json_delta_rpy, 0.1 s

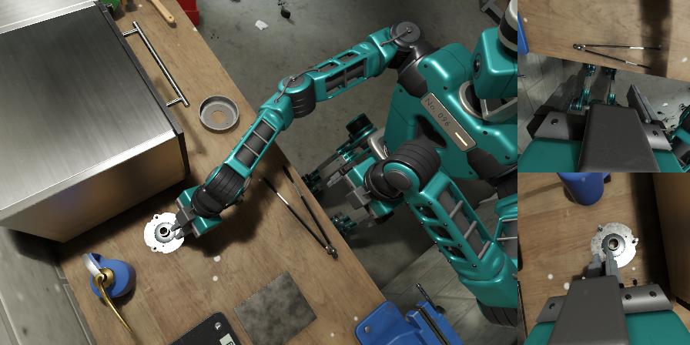R 733 -134 47, 55 0 -84, 1 -100 0, 11. L 409 25 197, 0 0 -100, 0 -100 0, 94. Camera 732 3 776, -31 -21 -93, -83 54 15

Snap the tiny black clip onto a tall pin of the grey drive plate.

{"right": {"grip": 0.07}}
